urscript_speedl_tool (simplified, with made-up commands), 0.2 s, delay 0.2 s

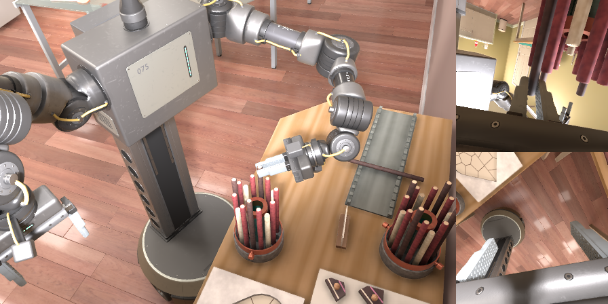R -358 565 322, 0 100 0, -70 0 -71, 110. L 11 749 635, -96 24 -10, 10 0 -99, 13. Base. Camera 1813, -7 73 68, 100 10 0

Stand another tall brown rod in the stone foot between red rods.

right: speedl(in_tool([0.000, 0.000, 0.000, 0.00, 0.00, 0.00]), a=5)
right: rq_move(0)
left: speedl(in_tool([0.004, -0.004, 0.000, 0.00, 0.00, 0.00]), a=5)
left: rq_move(255)
set_base([0.000, 0.000, 0.00])
